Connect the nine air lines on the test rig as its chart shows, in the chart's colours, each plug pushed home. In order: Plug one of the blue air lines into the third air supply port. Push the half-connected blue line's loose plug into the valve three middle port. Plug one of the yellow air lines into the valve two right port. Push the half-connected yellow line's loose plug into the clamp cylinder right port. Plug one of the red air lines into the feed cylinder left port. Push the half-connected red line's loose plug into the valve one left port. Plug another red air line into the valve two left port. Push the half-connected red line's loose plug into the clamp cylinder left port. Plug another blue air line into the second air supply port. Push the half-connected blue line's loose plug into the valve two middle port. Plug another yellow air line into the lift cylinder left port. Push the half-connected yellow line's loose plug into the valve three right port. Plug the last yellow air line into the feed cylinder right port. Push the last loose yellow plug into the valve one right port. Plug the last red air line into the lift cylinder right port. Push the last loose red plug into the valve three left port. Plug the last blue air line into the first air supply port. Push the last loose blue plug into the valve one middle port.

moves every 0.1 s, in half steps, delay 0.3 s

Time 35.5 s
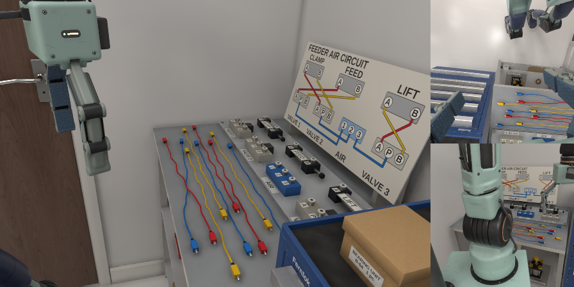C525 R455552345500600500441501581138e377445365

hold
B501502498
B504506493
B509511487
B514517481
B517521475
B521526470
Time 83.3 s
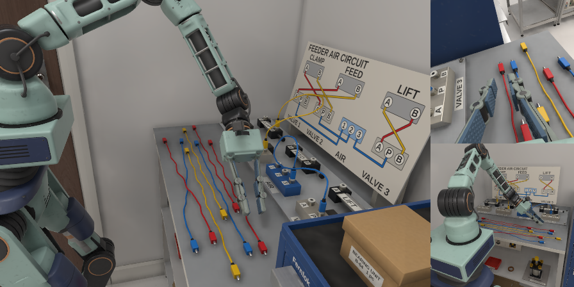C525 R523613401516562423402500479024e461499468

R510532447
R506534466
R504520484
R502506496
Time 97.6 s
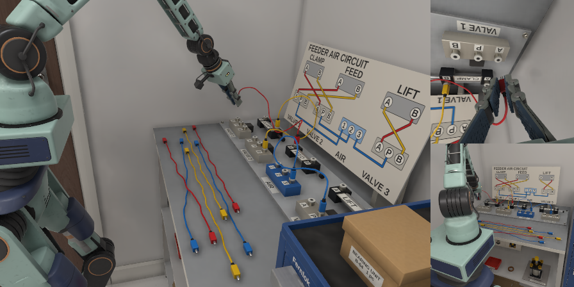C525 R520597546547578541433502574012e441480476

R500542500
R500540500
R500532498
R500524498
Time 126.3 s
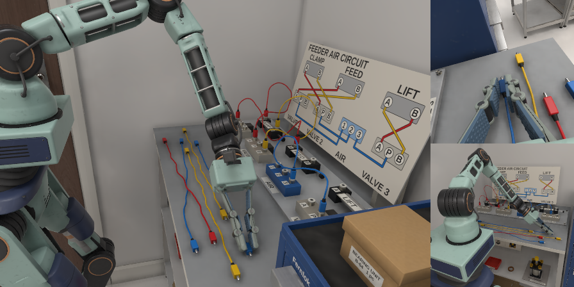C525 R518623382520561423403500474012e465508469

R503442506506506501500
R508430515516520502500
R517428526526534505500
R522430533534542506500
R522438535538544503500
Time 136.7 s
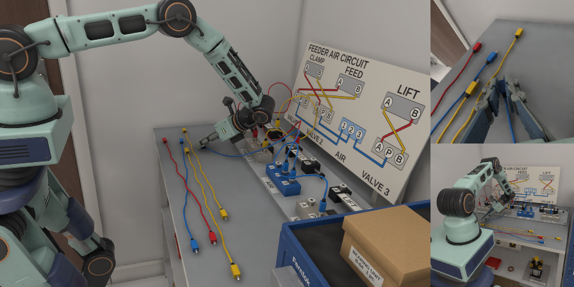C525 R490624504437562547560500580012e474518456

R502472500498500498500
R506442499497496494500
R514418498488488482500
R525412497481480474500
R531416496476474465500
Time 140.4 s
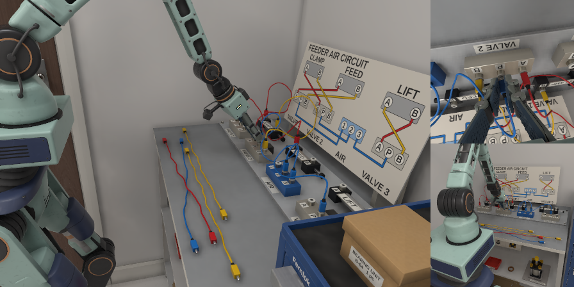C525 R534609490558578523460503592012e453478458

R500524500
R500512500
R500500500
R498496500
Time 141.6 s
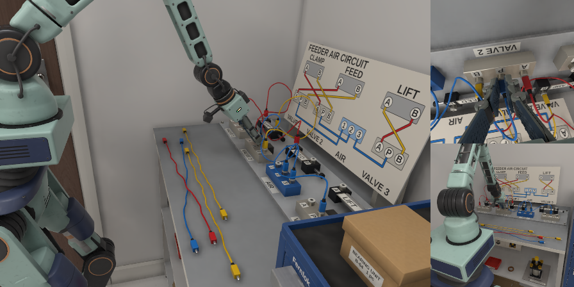C525 R534611490557579523460502592012e454479458

hold
R483476492498502504500
R465448486497502508500
R454420484494504513500
R450406482491510523500
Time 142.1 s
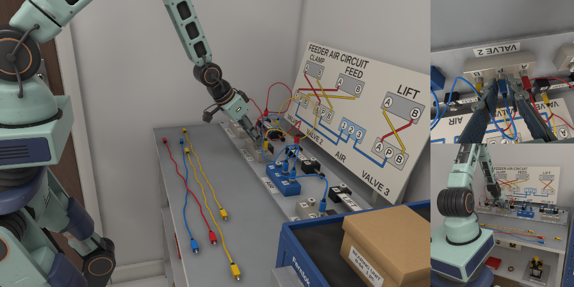C525 R534611490557579523460502592020e453479458

R451396486490516535500
R454396495489520543500
R457426509491528545500
R457460523491536543503
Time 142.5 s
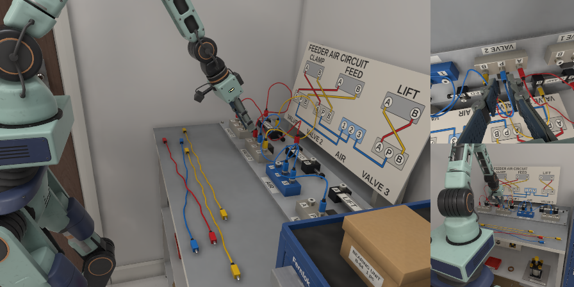C525 R525595486550585517464502593020e440466455

R458492535493542539500
R459512541495544538503
R461520542500546536500
R461522542504546537500
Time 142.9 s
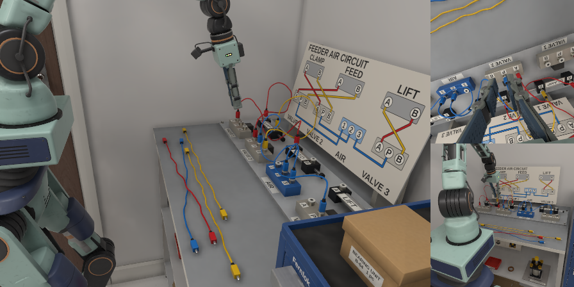C525 R515578488522597504484499599021e431462459

R461524540506544535500
R461528538510544533500
R461532536514544532500
R462536534517544530500
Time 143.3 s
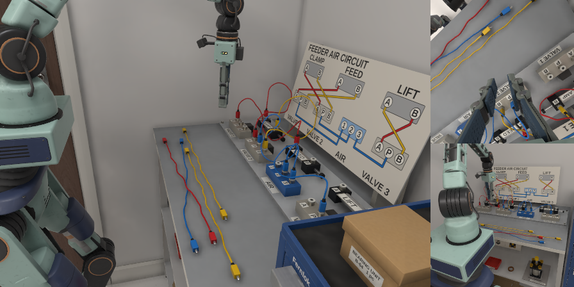C525 R507581496498600500515500599024e438470467

R464538534519542528500
R462542534521542527500
R462544532523544525500
R460546529523542523500
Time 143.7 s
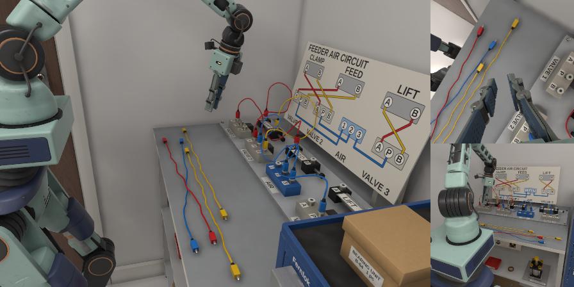C525 R497589505473595516551500586024e446477467

R458550529526542521500
R460552529528542517500
R460552527528542515500
R463548526527540511500
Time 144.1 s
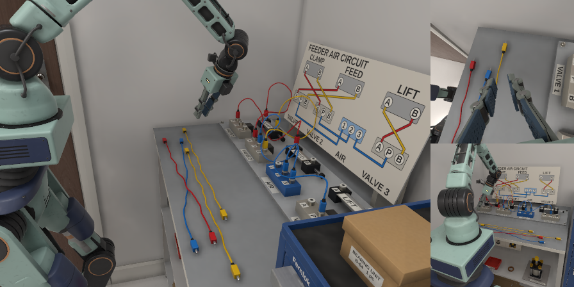C525 R488599512465584541576500565024e452480463

R467542520523534509500
R476530513517524506500
R487516505508512501500
hold
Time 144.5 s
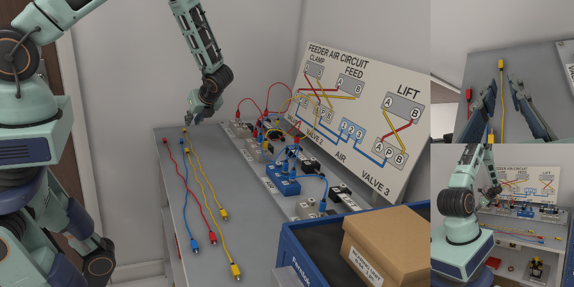C525 R480610519472569567592500538024e460485454

hold
hold
R493508525
R484516550500500500496
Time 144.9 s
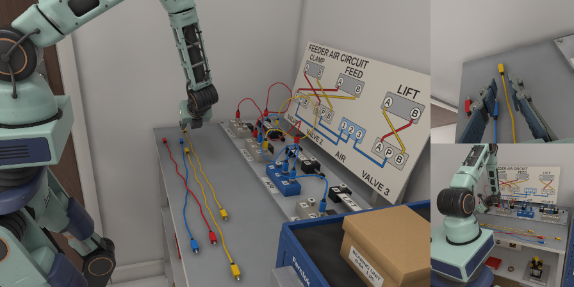C525 R476614521479562575596500527024e464489450

R478524564
R480530562500502500500
R486534551
R490534531
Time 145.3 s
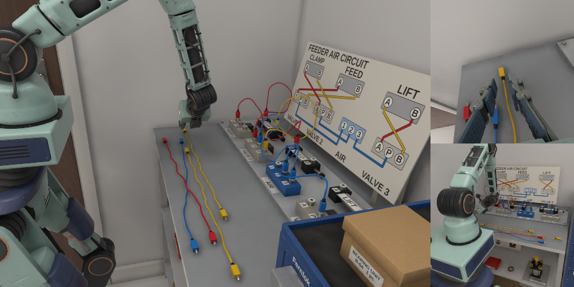C525 R475616526479562575596500527024e464491453

R496520514
hold
hold
R500500500500500500480
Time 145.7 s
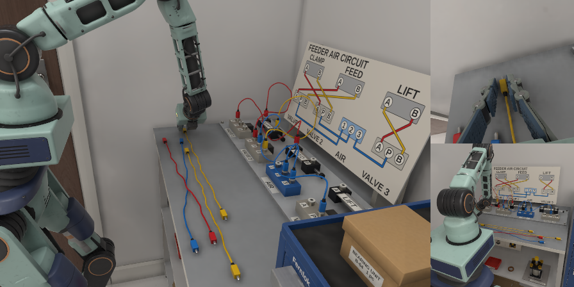C525 R472623537479562575596500527020e466498459

hold
hold
hold
hold
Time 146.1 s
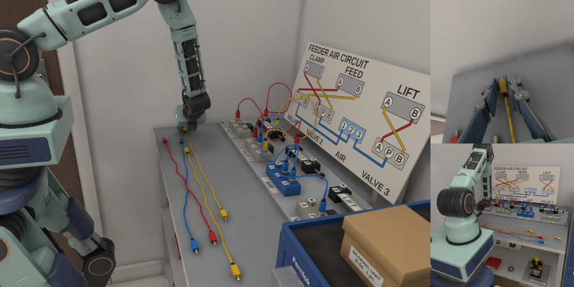C525 R471624538479562575596500527020e466498460

hold
hold
hold
R502470496
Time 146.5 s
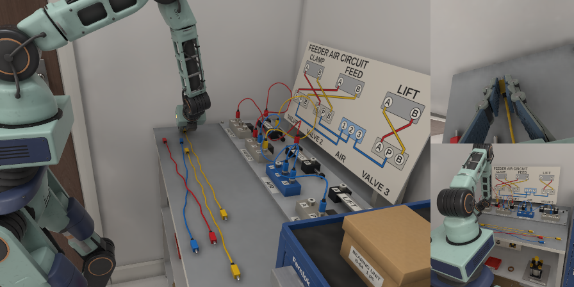C525 R471624538479562575596500527012e466499460

R511440489496496498500
R532426468486488496500e457430503
R557424448479478493500e450434510
R572430434473472491500e456450513
R581432427469470488500
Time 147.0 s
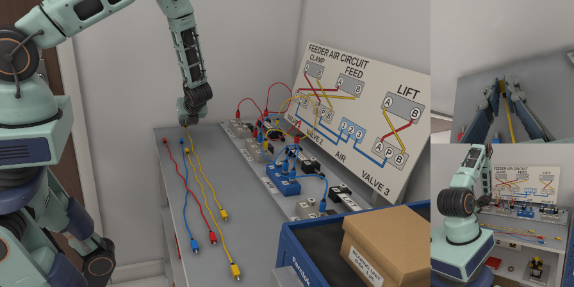C525 R473615535479564573596499529012e463493458

R584434423469470486500
R586436422470470482500
R584438421470470480500
R584440421472470481500
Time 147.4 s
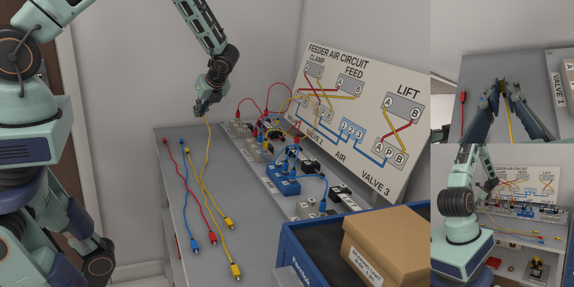C525 R489599521472579554588499547012e454481460

R586448418472470479500
R589456412473468475500
R589464410473468473500
R592470408475468471500
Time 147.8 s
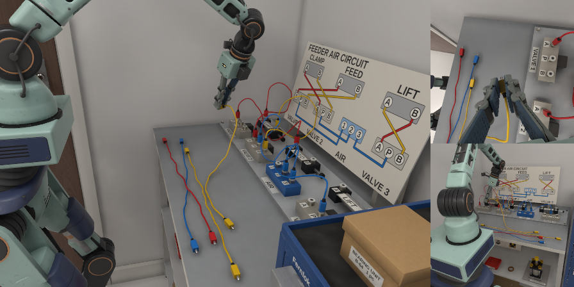C525 R508586504475592530575499566012e451479461

R594480406478468469500
R594490406480468469500
R594496405482468468500
R592502404484470466500
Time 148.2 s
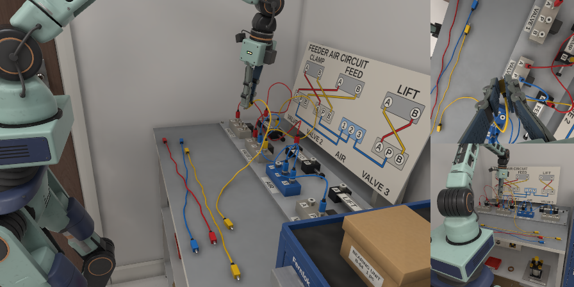C525 R527578484490599507557500582012e453480460

R592504404486470466500
R594506403488470464500e507496477
R592506404490470465500e510496469
R588508406490470465500
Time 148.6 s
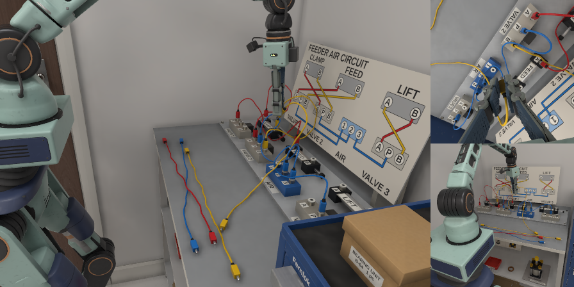C525 R547577463514599495536500593012e455480457

R583522411494472465500
R574540420496476465500
R558560434498482468500
R544574451497486473500
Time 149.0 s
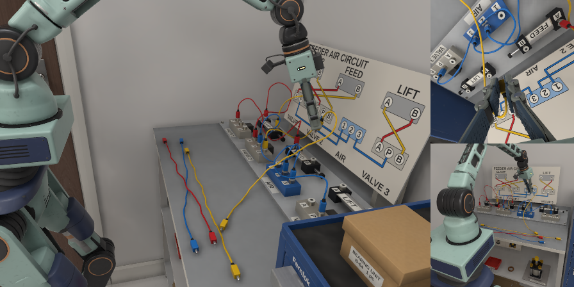C525 R567578442539592493515501599012e458480449

R530570467498490480500
R516556482500494486500
R505532491
R502510496
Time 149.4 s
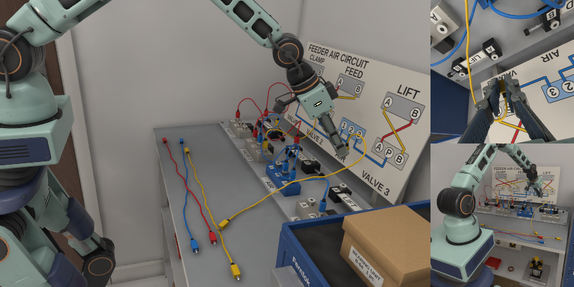C525 R579592429558582498502501600012e465484436

R500502500500500500500
hold
hold
R500516500
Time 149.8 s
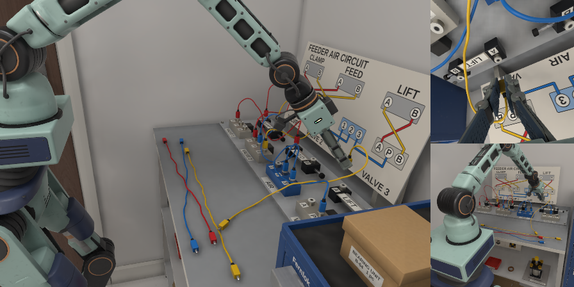C525 R580597427562579499500501600012e468488431

R500534500
R500542498
R500538498
R500530500
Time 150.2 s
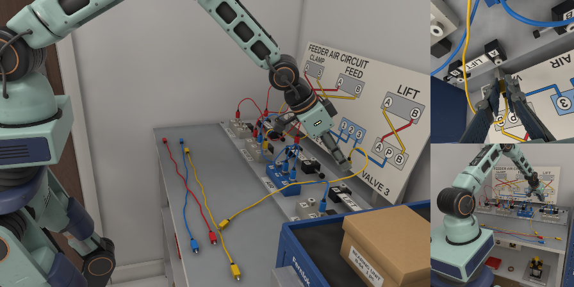C525 R580600427562579499500501600012e468489431

R500524500
R500522500
R500524500
R500534500
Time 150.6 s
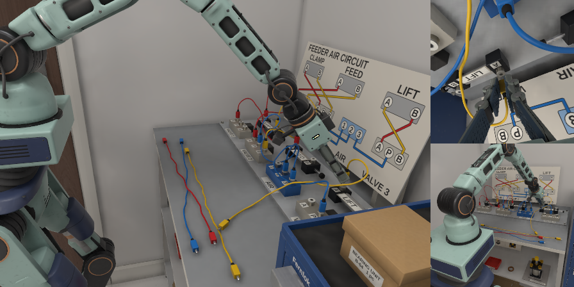C525 R581607427562579499500501600012e471494430

R500540500
R500538500
R500526500
R500512500
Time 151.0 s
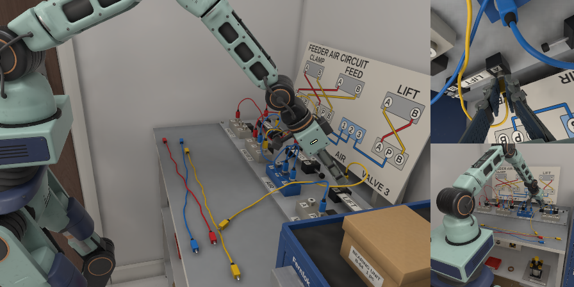C525 R580610427563577499500501600012e472496430

R500500500
R500498500
hold
hold
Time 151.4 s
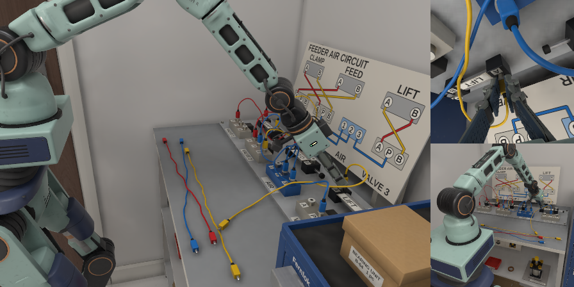C525 R580611427563578499500501600012e472497429

hold
hold
R498496500
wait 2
R498496500500500500510
R498496500500500500508
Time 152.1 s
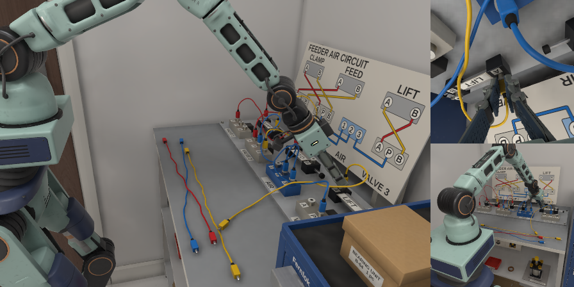C525 R581611427562579499500501600012e472496430

hold
hold
hold
hold
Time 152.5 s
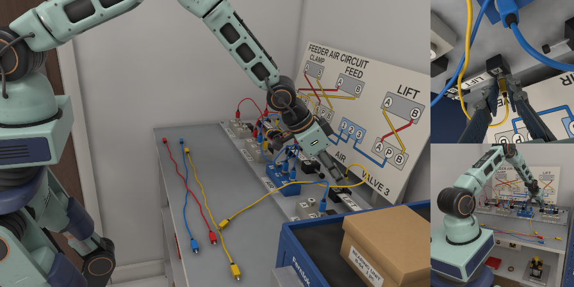C525 R580610427562578499500501600020e472496430

hold
hold
R502502500
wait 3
R482476500500496502500
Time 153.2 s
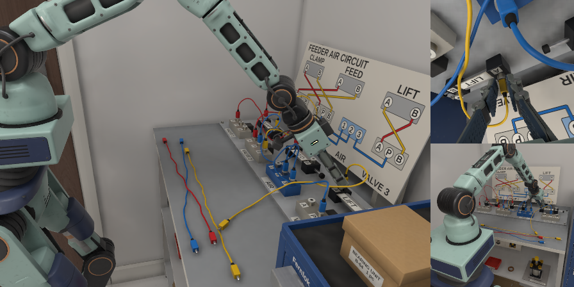C525 R580610427562579499500501600020e472496430

R464450500499494508500
R450422500500490516500
R444408499499484524500
R446396496498478534500
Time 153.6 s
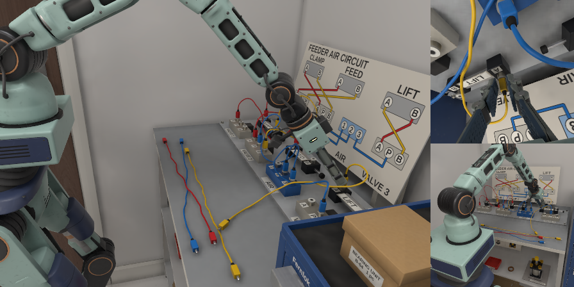C525 R578607427561579500498502600020e471494429

R450400496497474544500
R443424489494474550500
R427462483490478551503
R416496476488484551500
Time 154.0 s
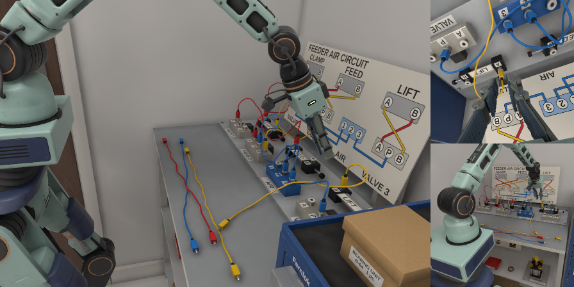C525 R566587427544590505485501599020e462479425

R410520475486486551505
R408532475484488550500
R412532475482488550500
R432524482485490539500
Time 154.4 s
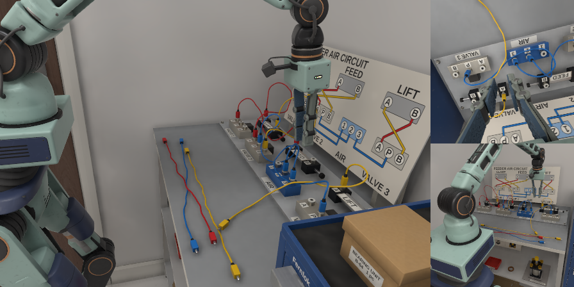C525 R550580423507600502470500595025e462480424

R451518488489494527500
R473508493494498515500
R490504497
R498502498500500502500
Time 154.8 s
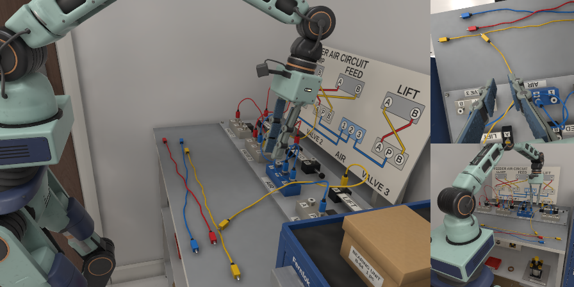C525 R534586418477597491463500593026e467487427

hold
hold
R494514497495490509500
R486530496490480519500
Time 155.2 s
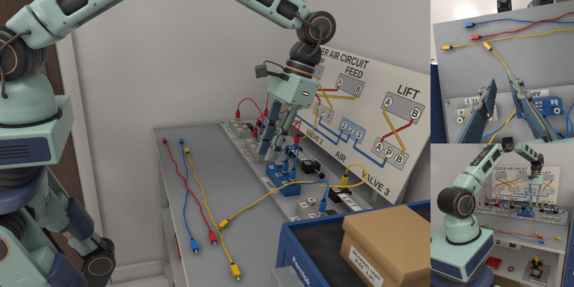C525 R531587418472595489462500593026e468489428

R478548497487474527500
R472556495482468530500
R470562494478464532500
R472560497474464531500
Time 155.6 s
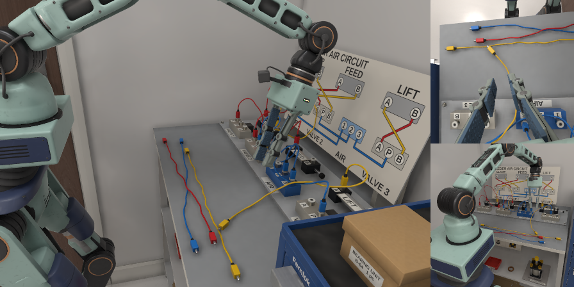C525 R530591417465592481453500588026e471494430

R468560494472464529500
R468558496473466525500
R474548497478472519500
R484532498484480512500
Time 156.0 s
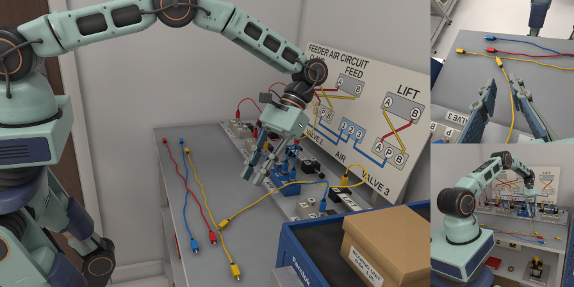C525 R523604416453576456432500573026e477511439

R492516499491490505500
R498504500
R500500500500500500500
hold
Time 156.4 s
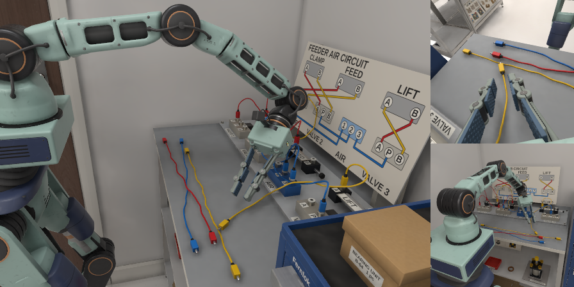C525 R518613416454562436419500559026e477523449

R497502496500500500497
R485508478
R471514458500502500496
R462520447
R460526445
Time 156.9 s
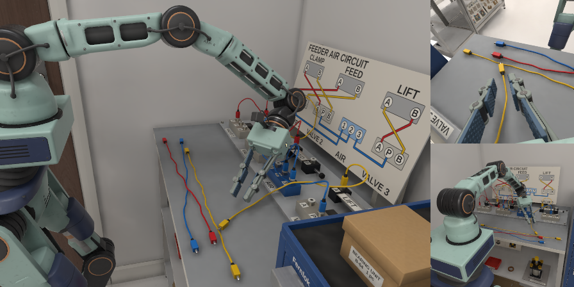C525 R518614415454561436419500558024e477523450

R469530458
R481532474
R491522489
R496506498
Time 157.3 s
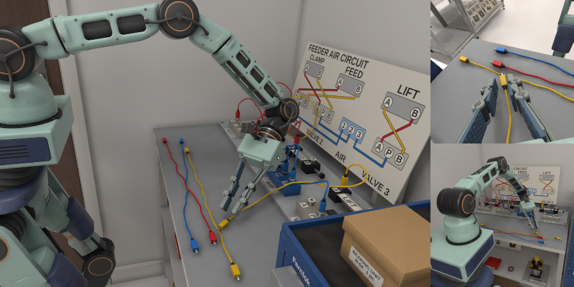C525 R511617406453561436419500559021e477518446

hold
R500500500500500500480
hold
hold
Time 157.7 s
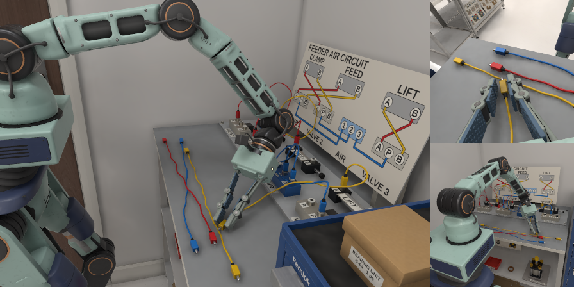C525 R508623401453561436419500559021e477518445

hold
hold
hold
hold
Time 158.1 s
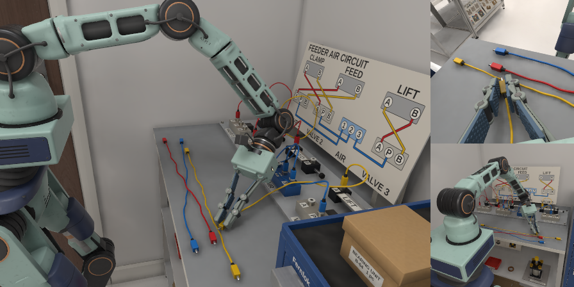C525 R508623401453561436419500559013e477518445

hold
R502470500502502498500
R508438499507504495500
R521418494518514486500
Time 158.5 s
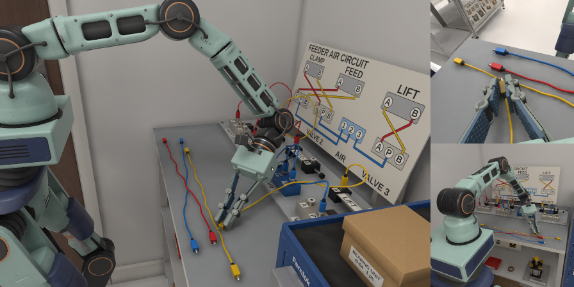C525 R508623401453561436419500559012e477518445

R534412488527524477500
R544414485534528472500
R546420485534530466500
R546426485533532464500
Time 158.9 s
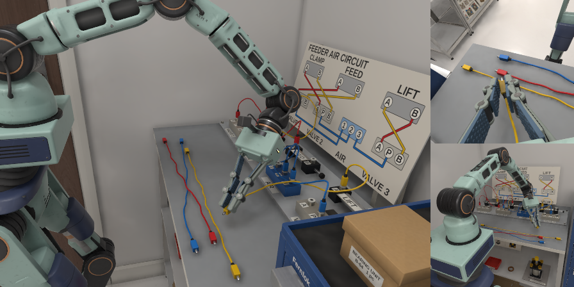C525 R511609400454570445424501565012e475507442

R546430485531532463500
R548436486527532461500
R548444488525532459500
R552456490521534458500
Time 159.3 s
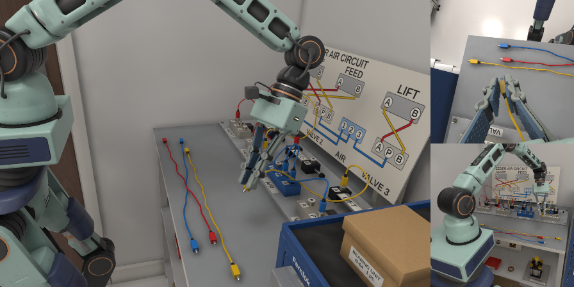C525 R521592397467591475441501581012e468488426

R556462489519536458500
R558474489515536458500
R560484489511538457500
R563494491507538459500
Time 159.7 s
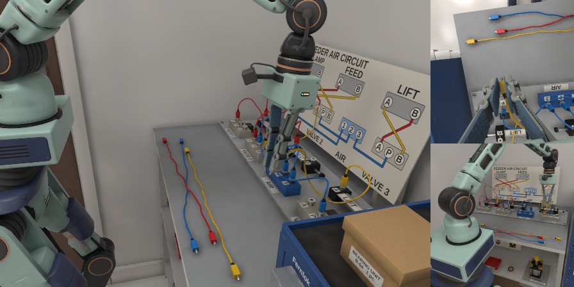C525 R532580394494600497463500593012e459476415

R567504494503540458500
R565518494499538458500
R559534495497534457500
R549558494496528463500
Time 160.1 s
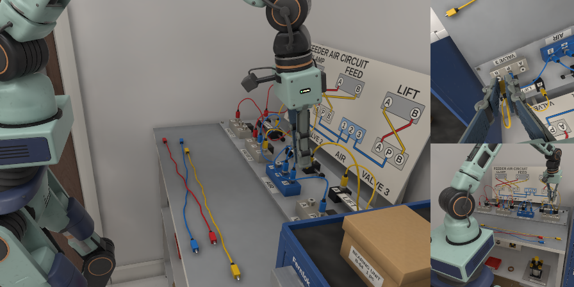C525 R546577392526597502492500600012e452470412

R537578492494522467500
R523578495495514475500
R510562499496506483500
R504534500497502494500
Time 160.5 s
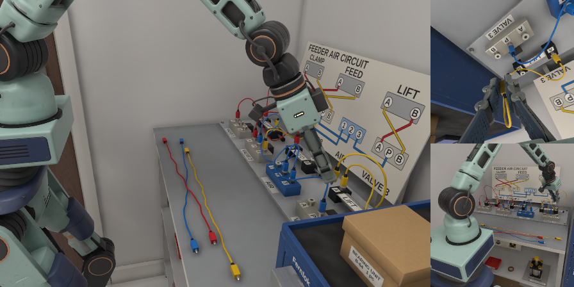C525 R557584390549587492515500599012e454471414

R500514500
hold
hold
R500518500
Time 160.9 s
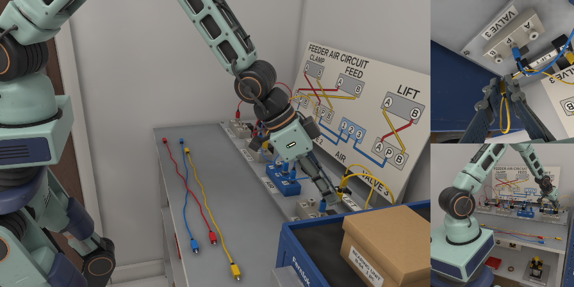C525 R560597389560579486521501598012e459478413

R500534500
R500542500
R498540500
R498532502
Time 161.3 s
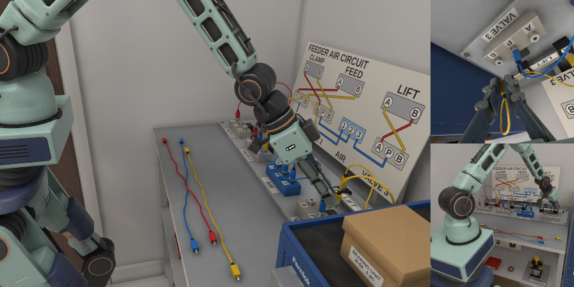C525 R560600389559579486521502598012e460479413

R500524500
R500522500
R500524500
R498530500
